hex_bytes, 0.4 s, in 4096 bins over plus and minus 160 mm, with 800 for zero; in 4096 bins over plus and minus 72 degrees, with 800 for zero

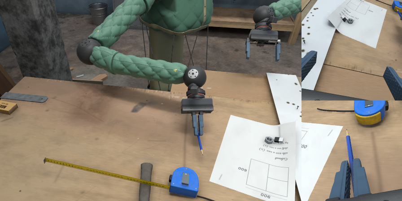R 162 671 670, 1 59 -80, -100 -1 -2, 7. L 472 555 1002, -15 56 -82, -98 0 18, 110. Camera 732, -1 62 79, 100 1 0

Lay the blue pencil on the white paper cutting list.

7FF3428427F67F8807F407FF7FF7F8800800800000
